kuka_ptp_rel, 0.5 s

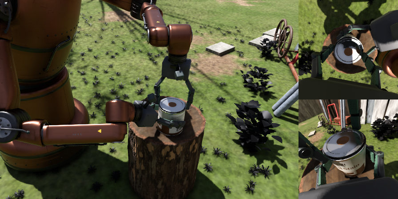R joints 33 32 -10 89 -105 38 -50, 769 -113 460, 64 64 -42, 71 -70 0, 105. L joints 103 15 -69 65 77 -89 160, 764 -120 528, 0 0 -100, -100 0 0, 107. Torso joints 52. Camera 849 -850 1050, -20 80 -57, 97 26 2

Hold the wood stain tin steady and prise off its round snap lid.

R: PTP_REL {A1 -0.09, A2 -0.39, A3 -0.18, A4 -0.93, A5 0.68, A6 -0.39, A7 -1.32}
R: GRIP(95.1)
L: PTP_REL {A1 0.52, A2 0.27, A3 -0.72, A4 0.06, A5 0.91, A6 0.39, A7 0.08}
L: GRIP(88.0)
